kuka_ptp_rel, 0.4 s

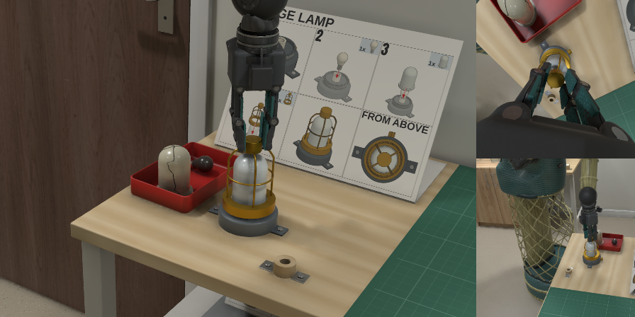R joints 129 -17 -31 117 -115 38 53, 641 -357 161, 2 0 -100, 87 -50 1, 29. Torso joints 718. Camera -117 -1219 678, 58 69 -44, 78 -63 5

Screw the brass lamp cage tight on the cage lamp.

PTP_REL {A1 -0.22, A2 -0.23, A3 -0.34, A4 -0.21, A5 -0.06, A6 0.39, A7 38.34}
GRIP(17.9)
SET_torso({t1 -0.9})
